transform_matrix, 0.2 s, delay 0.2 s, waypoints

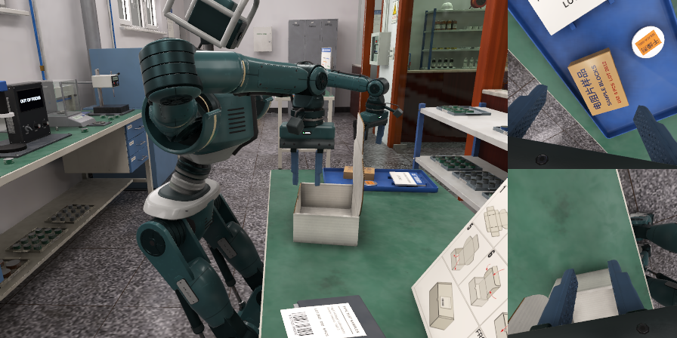R 353 -222 210, 0 0 -100, -99 -15 0, 36. L 449 453 138, -7 9 -99, -54 -84 -4, 98. Base. Camera 513 -998 478, -32 90 -30, 94 33 -2
right matrix: 0.153 -0.988 0.000 0.353 -0.988 -0.153 0.004 -0.222 -0.004 -0.001 -1.000 0.210; gripper: 0.036
left matrix: 0.837 -0.543 -0.074 0.449 -0.536 -0.839 0.091 0.453 -0.111 -0.036 -0.993 0.138; gripper: 0.098
base: 0.000 0.000 0.000

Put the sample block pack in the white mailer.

right matrix: 0.156 -0.988 -0.003 0.354 -0.988 -0.156 0.002 -0.222 -0.003 0.002 -1.000 0.209
left matrix: 0.961 -0.272 -0.047 0.433 -0.271 -0.962 0.037 0.453 -0.055 -0.023 -0.998 0.113
